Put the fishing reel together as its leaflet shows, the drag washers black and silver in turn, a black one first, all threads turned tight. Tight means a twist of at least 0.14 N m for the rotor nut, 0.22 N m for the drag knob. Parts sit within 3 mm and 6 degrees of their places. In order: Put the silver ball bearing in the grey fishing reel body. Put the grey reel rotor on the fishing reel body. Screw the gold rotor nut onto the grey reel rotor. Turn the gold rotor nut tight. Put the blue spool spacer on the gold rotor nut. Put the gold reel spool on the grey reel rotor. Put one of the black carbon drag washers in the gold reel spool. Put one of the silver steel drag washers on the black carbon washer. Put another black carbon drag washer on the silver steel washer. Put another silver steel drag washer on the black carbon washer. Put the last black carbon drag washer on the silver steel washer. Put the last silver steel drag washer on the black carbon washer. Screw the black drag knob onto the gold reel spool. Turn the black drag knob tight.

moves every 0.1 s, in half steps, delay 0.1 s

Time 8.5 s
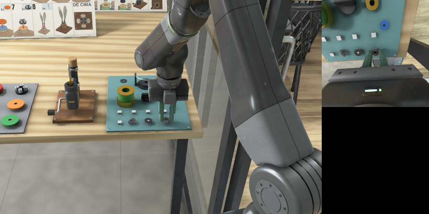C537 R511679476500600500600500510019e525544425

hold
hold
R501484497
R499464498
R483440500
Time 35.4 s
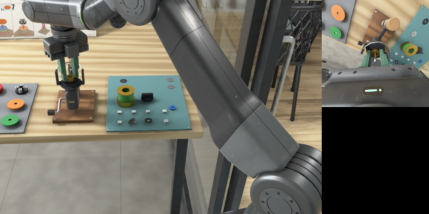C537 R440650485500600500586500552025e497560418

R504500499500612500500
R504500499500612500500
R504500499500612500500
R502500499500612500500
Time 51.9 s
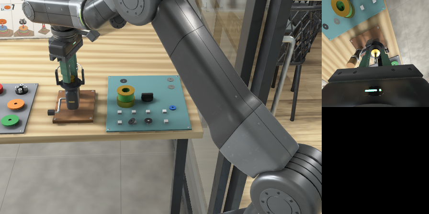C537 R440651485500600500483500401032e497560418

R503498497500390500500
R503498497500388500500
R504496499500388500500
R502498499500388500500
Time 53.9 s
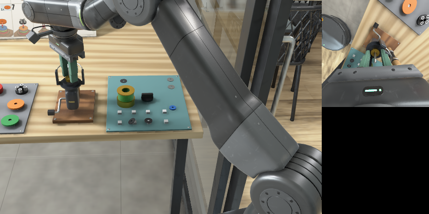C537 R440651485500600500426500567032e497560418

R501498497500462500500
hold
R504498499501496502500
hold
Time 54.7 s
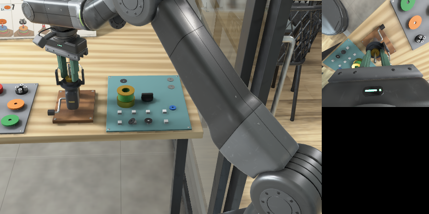C537 R440651485500600500411500545024e497560418

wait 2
R502496499500506500496
R502496499500514500500
R502496499501538502500
R502496499501576502500
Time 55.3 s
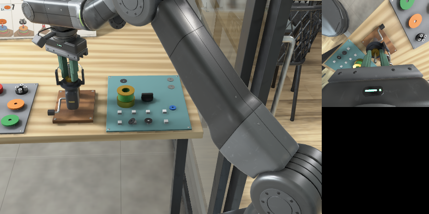C537 R440651485500600500413500549024e497560418

R502498499500602500500
R502498499500610500500
R502498499500612500500
R502498499500612500500
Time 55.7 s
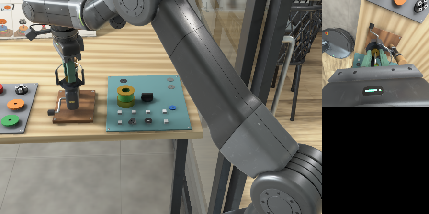C537 R440651485500600500462500593024e497560418

R502498499500612500500
R502498499500612500500
R502498499500612500500
R502498499500610500500
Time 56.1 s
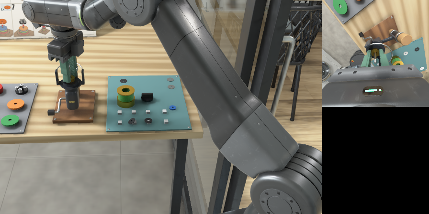C537 R440651485500600500543500590024e497560419

R502498499500610500500
R502498499502612499500
R502498499502612499500
R502498499501612502500
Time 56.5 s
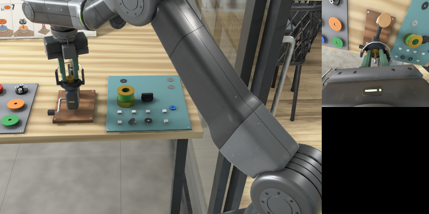C537 R440651485500600500596500529024e497560419

R502498499501612502500
R502498499500612500500
R502498499500612500500
R502498499500612500500
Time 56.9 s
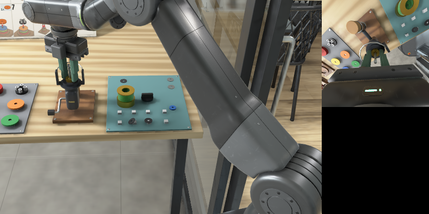C537 R440651485500600500586500449024e497560419

R502498499500612500504
R502498499500614500500
R502498499502614499500
R502498499502612499500
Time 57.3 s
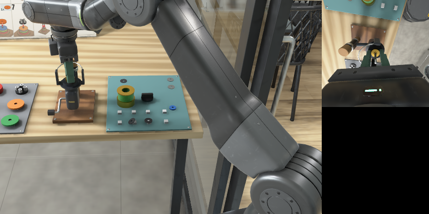C537 R440651485500600499521499402025e497560419

R502498499500592500500
R504498499500556500500
R504498499500526500510
R504496499501508502506
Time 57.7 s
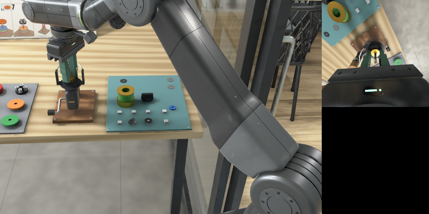C537 R440651485500600499458499409025e497560419

hold
R502496499502500499500
hold
R501498497500500500500
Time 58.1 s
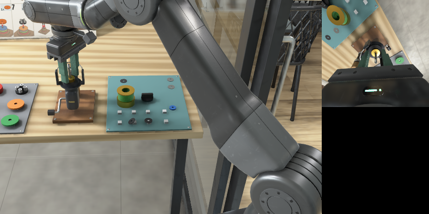C537 R440651485500600500455500411032e497560418

hold
R504498499
hold
hold
R504482499
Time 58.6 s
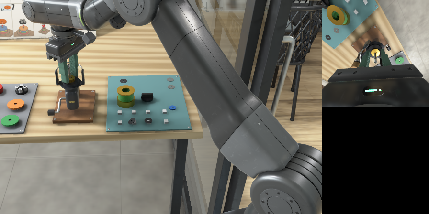C537 R440651485500600500455500411031e497560418

R504462499
R502436499
R504424499500500500503
R520430501500496500500
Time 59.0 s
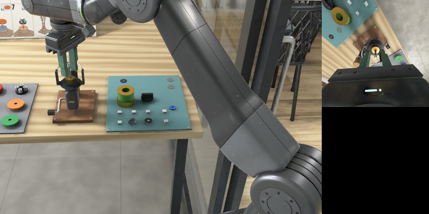C537 R440643485500600500455500411031e498557417

R540450504500490500500
R569474509500478500500
R593492510500468500500
R607508512500464500500
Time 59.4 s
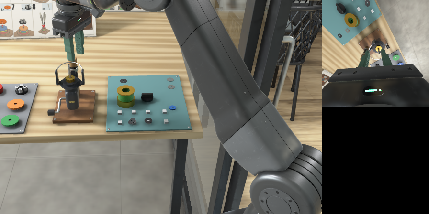C537 R448633486500600500462500407034e505551416

R607520512500462500500
R605530513500462500500
R605536513500462500500
R605542513500462500500
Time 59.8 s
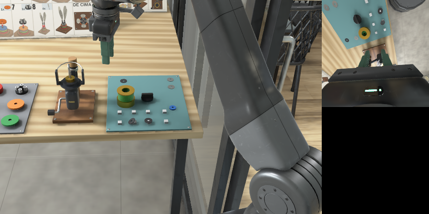C537 R470637489499600500489500401034e516543416

R602544511500462500500
R598550511499462498500
R593554510501462497500
R590562512502462499500
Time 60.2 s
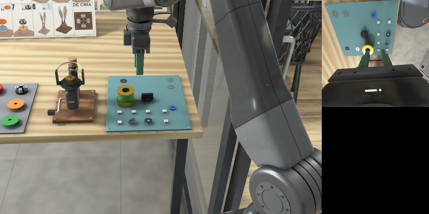C537 R492647491500600500518500402034e525540419

R587566511500462500500
R577574508500462500500
R566580506500464500500
R546572504500472500500
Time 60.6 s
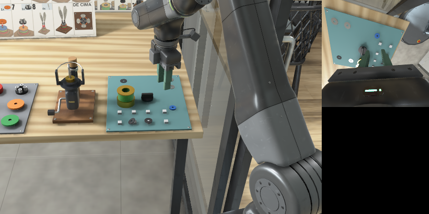C537 R508659494500600500542500409034e530543426

R527558503500482500500
R511538500
R504520499502498499500
R501508497
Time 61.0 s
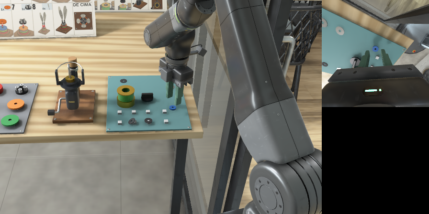C537 R517675495500600499557500418034e530548433

hold
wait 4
R499498498
hold
hold
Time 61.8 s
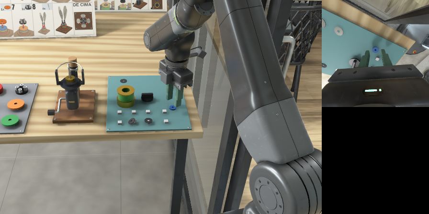C537 R517676494500600500558500418034e529549433

hold
R502510499
R502522499
R501526497
R501522497
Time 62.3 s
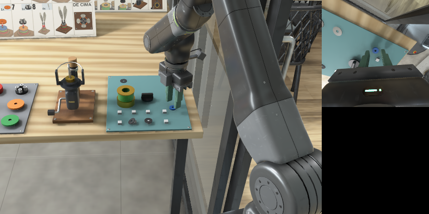C537 R517678495500600500558500418034e529550434

R501512497
hold
hold
R501498497500500500488
hold
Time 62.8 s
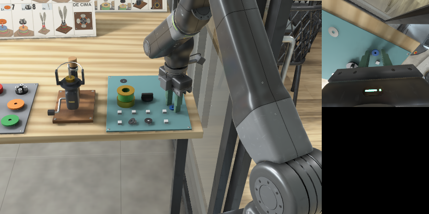C537 R517682494500600500558500418034e528552436

R500500500
hold
hold
hold
R501498497500500500497
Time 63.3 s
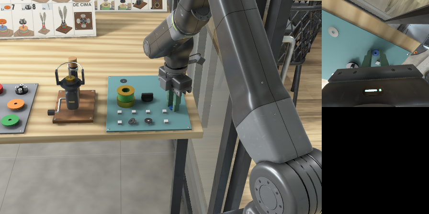C537 R516682495500600500558500418022e528552436

hold
R501500497500500500497
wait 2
R502484499500500500496
R499466498500498500508
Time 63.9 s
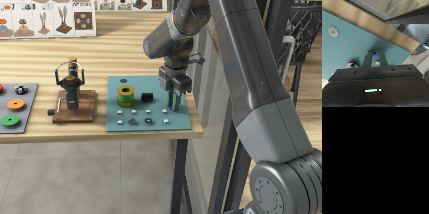C537 R517682494500600500558500418020e528552436

R486444497500492500500
R468430495500484500500
R448424491500474500500
R432426489500468500500
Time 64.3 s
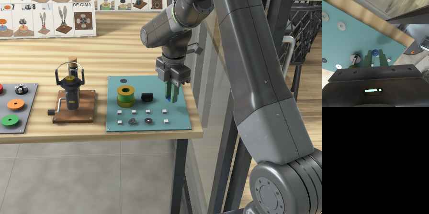C537 R513671494500600500562500422020e529547430

R421430488500464500500
R417434488500462500500
R414438487500464500500
R412440486498464501500
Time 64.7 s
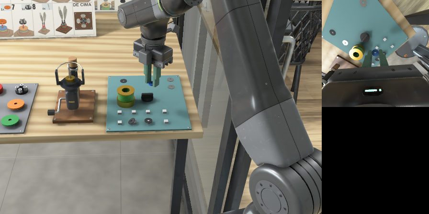C537 R499658492500600500578500438020e524543422

R410444486499464503500
R410448486501462502500
R407450485500462500500
R405454486500464500500
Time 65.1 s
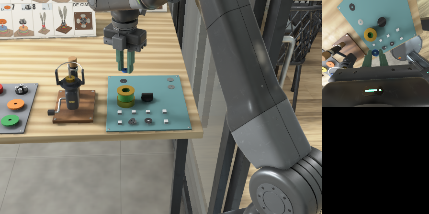C537 R477644490500600500594500465020e518543418

R405458486500464500500
R405462484501464502500
R405470484499466503500
R410482486498468501500
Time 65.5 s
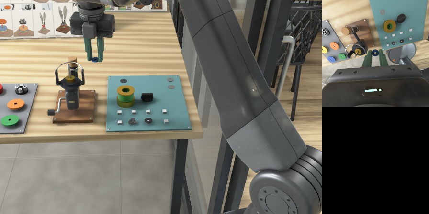C537 R456635487500600500600500492020e509548416

R433500491500478500500
R457512492501488502500
R482512496
R495508498
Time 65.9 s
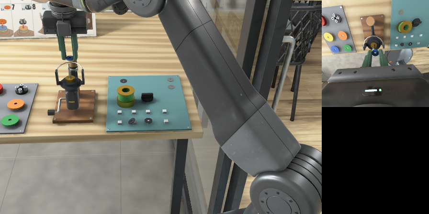C537 R441635485500600500600500509020e500555416

hold
hold
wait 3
R504498499
R506498500
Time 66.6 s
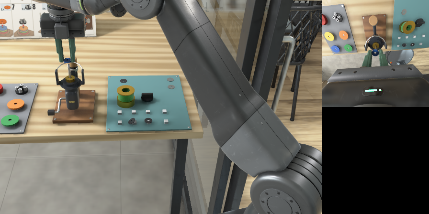C537 R440636484500600500600500509020e499556416

hold
R504498499
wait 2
R502506499
R502516499
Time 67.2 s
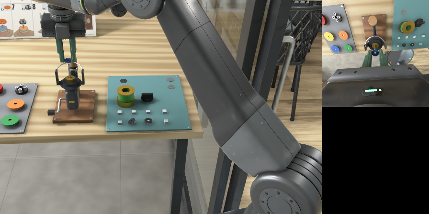C537 R440636485500600500600500509020e499556416

R502526499
R501532497
R503542497
R504546499
